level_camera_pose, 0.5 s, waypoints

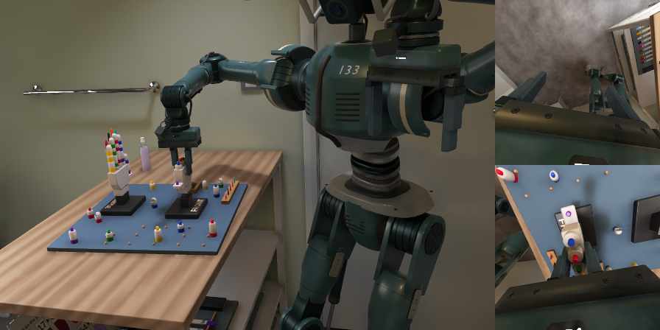R -210 417 1233, 0 100 0, -99 0 17, 25. L 214 179 627, 0 100 0, -58 0 81, 110. Base. Camera 552, -2 32 95, 100 7 0
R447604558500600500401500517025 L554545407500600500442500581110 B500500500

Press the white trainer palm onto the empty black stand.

R447611558500600500401500517000
